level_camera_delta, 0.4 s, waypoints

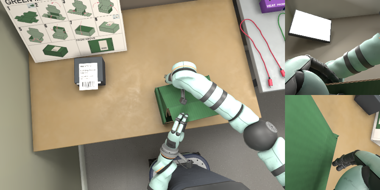R 147 884 224, 56 83 0, -77 52 38, 81, tips 13 -11 103, 18 89 104, 3 89 106. L 145 785 77, 49 5 87, 30 93 -22, 20, tips 13 -23 104, 17 -56 105, 4 -55 105. Base. Camera 1810, 0 98 20, 100 0 0

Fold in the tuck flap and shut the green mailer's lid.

R499500500500500500500t500500500i500500501m500500500 L497503498503502505490t500496500i500506500m500506500 B500500500
